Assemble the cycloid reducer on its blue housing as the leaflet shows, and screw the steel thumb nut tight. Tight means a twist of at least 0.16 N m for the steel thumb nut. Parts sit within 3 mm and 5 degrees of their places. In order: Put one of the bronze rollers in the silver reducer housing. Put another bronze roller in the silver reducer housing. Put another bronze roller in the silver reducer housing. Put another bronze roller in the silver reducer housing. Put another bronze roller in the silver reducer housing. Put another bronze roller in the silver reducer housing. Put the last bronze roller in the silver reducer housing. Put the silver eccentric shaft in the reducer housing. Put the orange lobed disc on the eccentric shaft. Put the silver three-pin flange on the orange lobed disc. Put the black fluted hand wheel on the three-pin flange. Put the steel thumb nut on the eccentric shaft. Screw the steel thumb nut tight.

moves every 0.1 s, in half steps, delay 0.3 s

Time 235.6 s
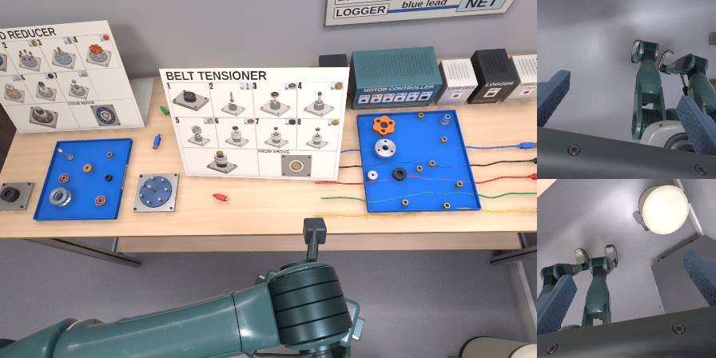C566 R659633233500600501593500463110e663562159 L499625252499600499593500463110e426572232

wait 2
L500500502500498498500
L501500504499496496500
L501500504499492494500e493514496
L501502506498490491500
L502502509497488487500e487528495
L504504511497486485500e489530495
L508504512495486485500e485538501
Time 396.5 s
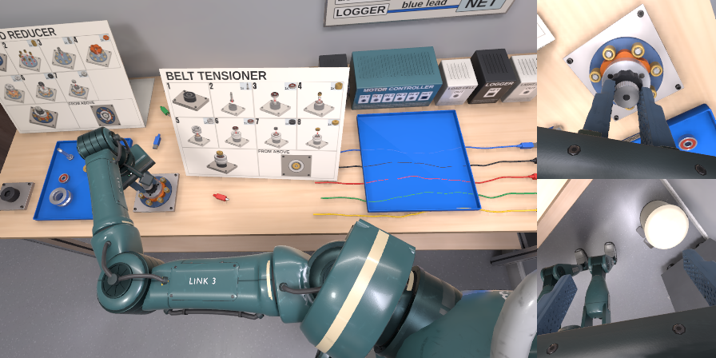C566 R680633257500600501585500448110e671563184 L400681326500600500421500438024e434618260

L500500500500610500500
L502500501500612500500e499498502
L502500501498610499500
L502500501500612500500e500498500
L502500501500612500500
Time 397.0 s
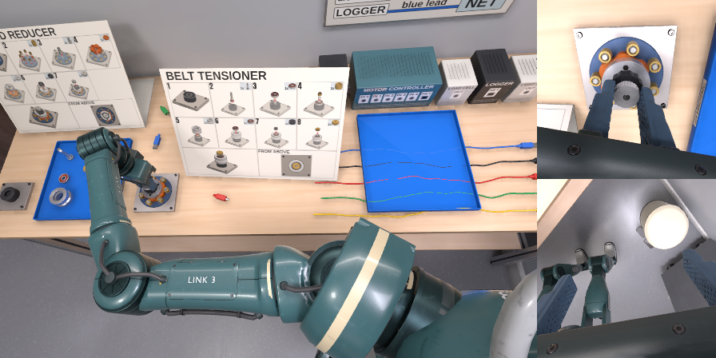C566 R680633257500600501585500448110e671563184 L400681326500600500407500536024e434616260

L502500501498610499500e499496504
L502500501500610500500
L502500501500610500500e500500500
L502500501498610499500
L502500501498610499500e501500503
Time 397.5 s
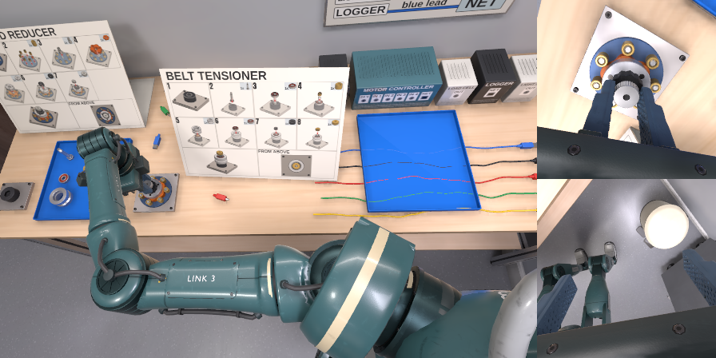C566 R679633257500600500585500448110e671563184 L400681326500600500495500600024e434614261

L502500501498604499500
L502500501498566499500
L500500500500522500500
hold
hold
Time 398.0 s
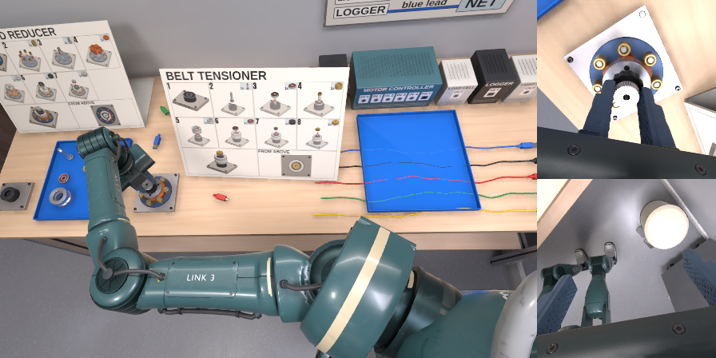C566 R680633257500600501585500448110e671562184 L400681326500600500573500568024e434614261

L502500501500500500510
L502500501500500500507
hold
hold
L498500499500492500500
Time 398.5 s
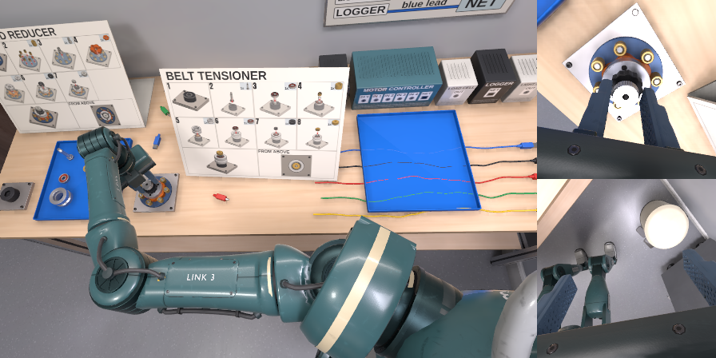C566 R680633257500600500585500448110e671562184 L400681327500600500576500565031e434614261

L498500499500458500500
L500500500500420500500e500506500
L500500500500400500500
L500500500500398500500e500504500
L500500500500398500500
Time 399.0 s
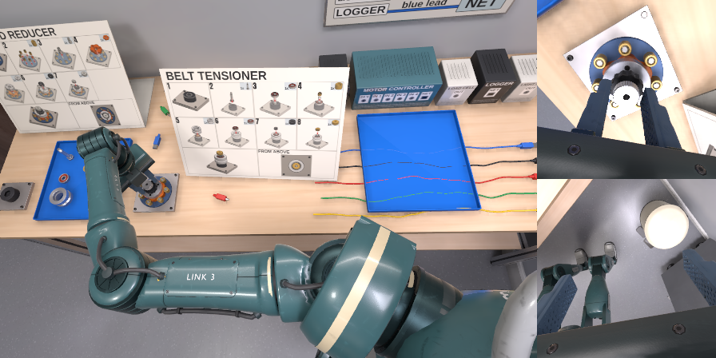C566 R680633257500600500585500448110e671562184 L400681326500600500560500580031e434614261

L502500501500398500500e500504500
L500500500500398500500
L500500500500398500500e500506500
L500500500499398502500
L500500500499398502500e503510497
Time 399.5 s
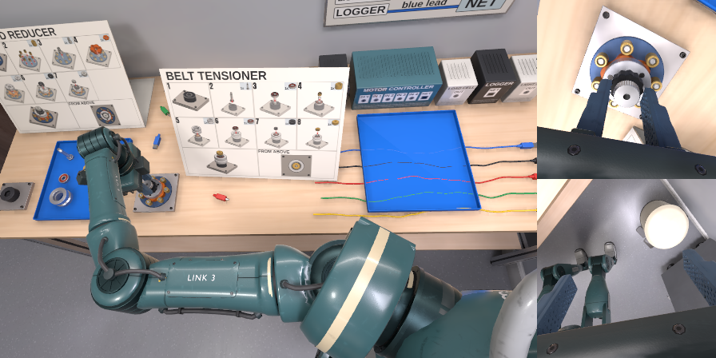C566 R680633257500600500585500448110e671563184 L400681326501600500460501592031e434615261

L500500500502398501500
L500502500502398501500
L500500500500398500500e500504500
L500500500500398500500
L498500499500398500500e500504500
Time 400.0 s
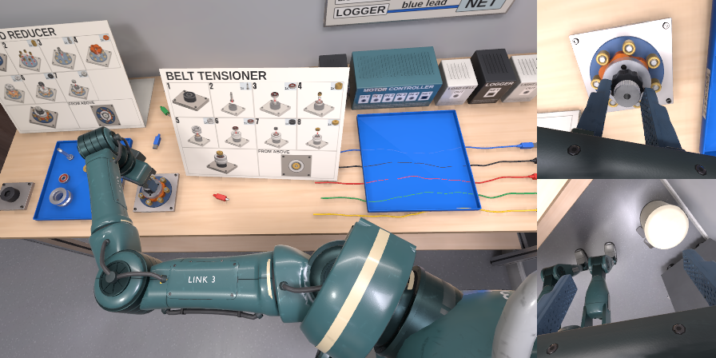C566 R680633257500600501585500448110e671562184 L400681327500600500404500530031e434616261

L500500500500398500500
L500500500500398500500e503510499
L500500500500398500500
L500500500500398500500
L500500500500406500500e500504500
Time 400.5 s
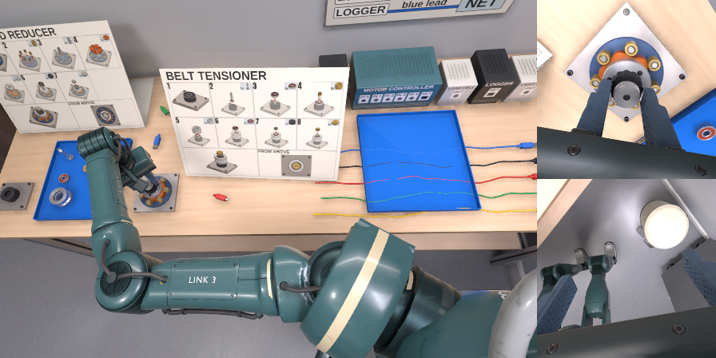C566 R680633257500600500585500448110e671563184 L400681327500600500421500439031e434617261

L500500500500440500500
hold
hold
L500500500500500500468
hold
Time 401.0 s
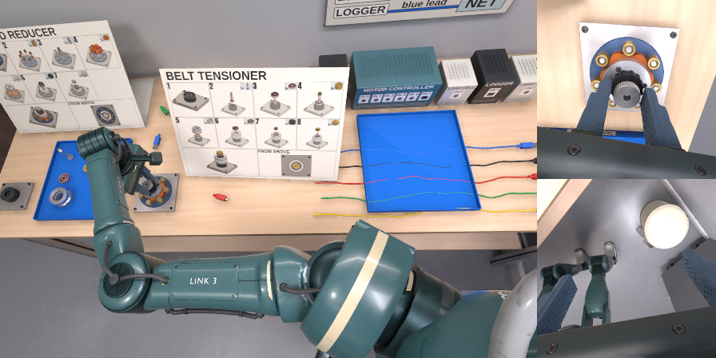C566 R680633257500600500585500448110e671563184 L400681327500600500483500401031e434618261

hold
hold
L500500500500508500500
L500500500500542500500
L500500500500580500500e501498498
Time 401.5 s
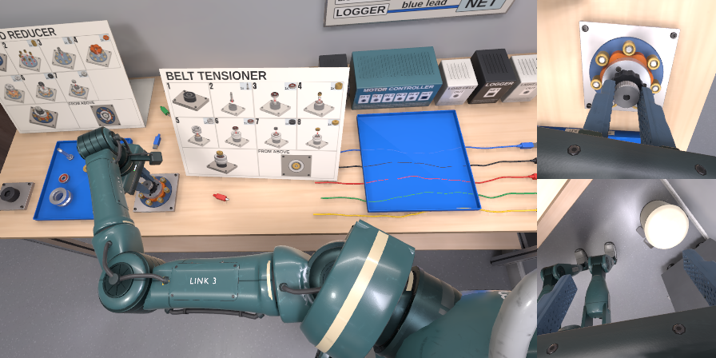C566 R680633257500600500585500448110e671563184 L400681326500600500484500401024e434618261

L500500500500598500500
L500500500500602500500e501498498
L500500500500602500500
L500500500500602500500
L500500500500600500500e500498500
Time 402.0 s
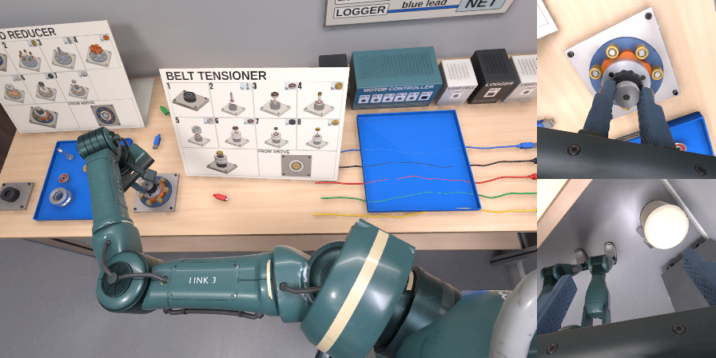C566 R680633257500600500585500448110e671563184 L400681326500600500431500428024e434617261

L500500500500600500500
L500500500500602500500
L500500500500604500500e501500498
L502500501500606500500
L502500501500604500500
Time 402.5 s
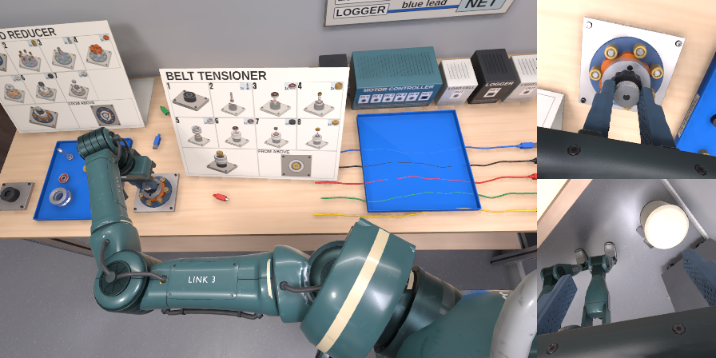C566 R680633257500600500585500448110e671563184 L400681326500600500401500513025e434616261

L500500500498604499500e501498503
L500500500498606499500
L500500500500604500500
L500500500500602500500e497496501
L500500500500604500500
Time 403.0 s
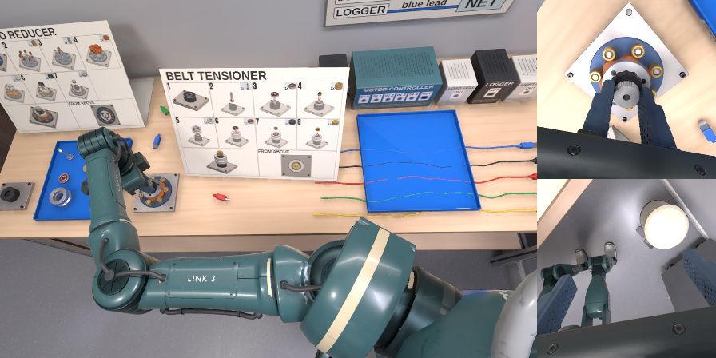C566 R680633257500600501585500448110e671562184 L400681326500600500455500589025e434615261

L502500501500604500500e501504498
L500500500500604500500
L500500500498596499500
L500500500498562499500
L500500500500524500500
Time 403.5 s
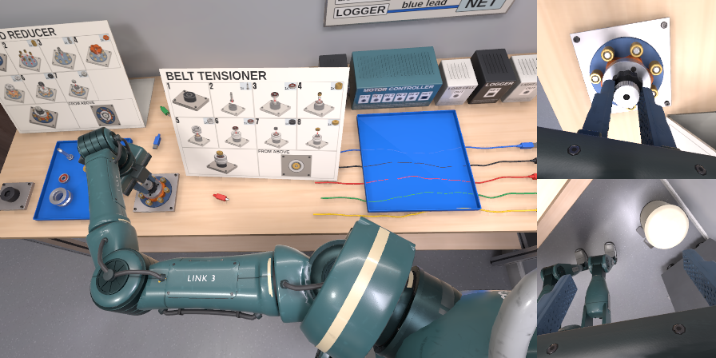C566 R680633257500600501585500448110e671563184 L400681326500600500547500589025e434614261

hold
L500500500500502500500
L500500500500502500520
hold
hold
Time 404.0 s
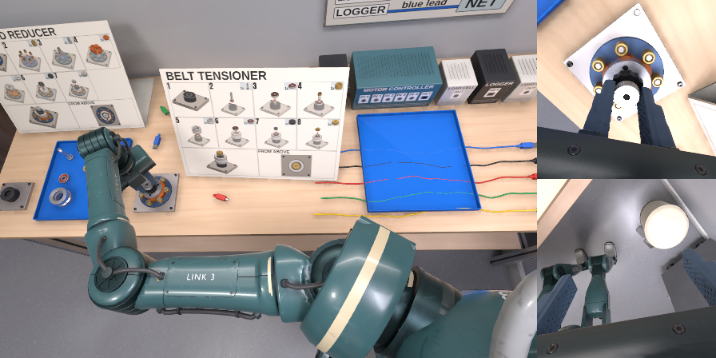C566 R680633257500600500585500448110e671563184 L400681326500600500575500566024e434613261

hold
L500498500
L500486500
L501468498e501498492
L500446494
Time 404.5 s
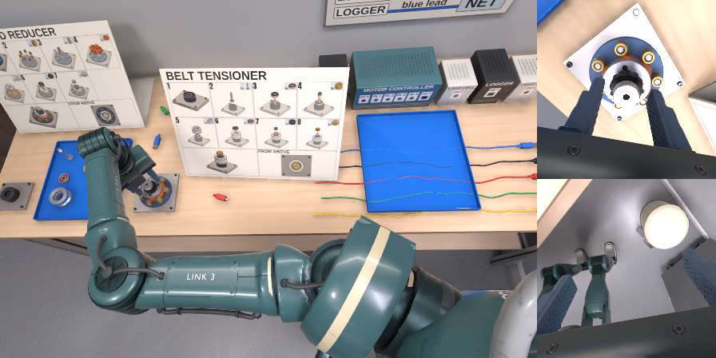C566 R680633257500600500585500448110e671563184 L400681326500600500576500565044e434613261

L500426487
L501414477
L499410470e501476471
L498422468
L499438470
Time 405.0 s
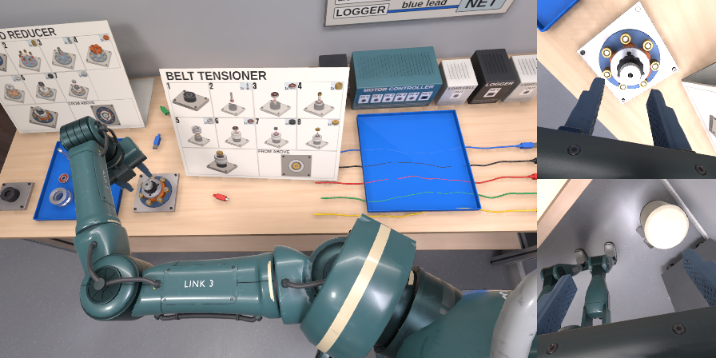C566 R680633257500600500585500448110e671563184 L400667324500600500576500565044e434610258

L499456477
L501472485
L500488494
hold
hold
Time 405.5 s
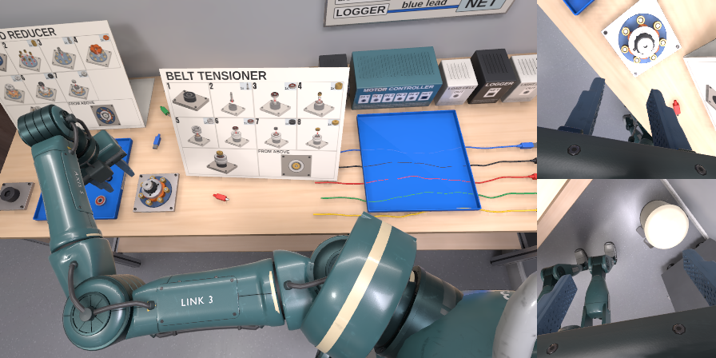C566 R680633257500600500585500448110e671562184 L400649317500600500576500565044e434603251

hold
hold
hold
hold
hold
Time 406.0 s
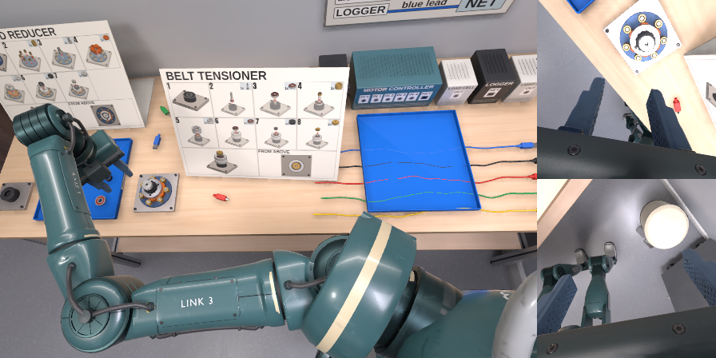C566 R680633257500600500585500448110e671562184 L400648317500600500576500565044e434603251

hold
hold
hold
hold
hold
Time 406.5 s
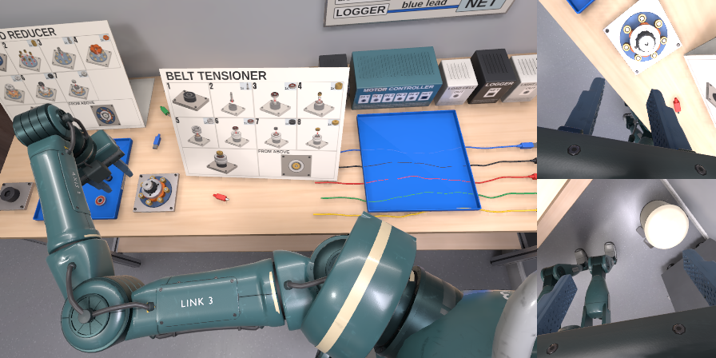C566 R680633257500600500585500448110e671562184 L400648317500600500576500565044e434603251

done
